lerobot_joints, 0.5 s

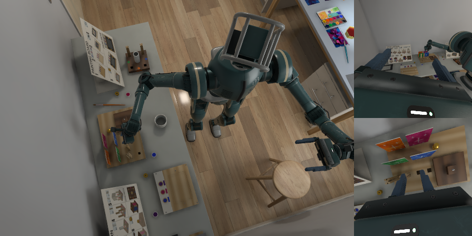R joints -39 42 53 112 -145 95 63, 199 -640 173, 3 -40 -91, -100 -8 1, 36. L joints 66 30 -18 78 -55 88 -57, 503 140 577, -9 -99 -7, -97 11 -24, 110. Torso joints 502. Base. Camera 561 -428 1571, -29 8 -95, 18 98 3
{"right_j1.pos": -38.8, "right_j2.pos": 41.7, "right_j3.pos": 53.2, "right_j4.pos": 111.9, "right_j5.pos": -144.9, "right_j6.pos": 94.9, "right_j7.pos": 63.1, "right_grip.pos": 33, "left_j1.pos": 66.4, "left_j2.pos": 30.2, "left_j3.pos": -17.6, "left_j4.pos": 77.7, "left_j5.pos": -55.2, "left_j6.pos": 88.1, "left_j7.pos": -57.4, "left_grip.pos": 100, "t1.pos": 502.0, "forward.pos": 0.0, "left.pos": 0.0, "turn_left.pos": 0.0}

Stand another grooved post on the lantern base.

{"right_j1.pos": -37.0, "right_j2.pos": 48.6, "right_j3.pos": 46.1, "right_j4.pos": 106.6, "right_j5.pos": -143.0, "right_j6.pos": 91.2, "right_j7.pos": 69.0, "right_grip.pos": 33, "left_j1.pos": 66.5, "left_j2.pos": 30.2, "left_j3.pos": -17.6, "left_j4.pos": 77.6, "left_j5.pos": -55.2, "left_j6.pos": 88.2, "left_j7.pos": -57.4, "left_grip.pos": 100, "t1.pos": 501.7, "forward.pos": 0.0, "left.pos": 0.1, "turn_left.pos": 0.0}
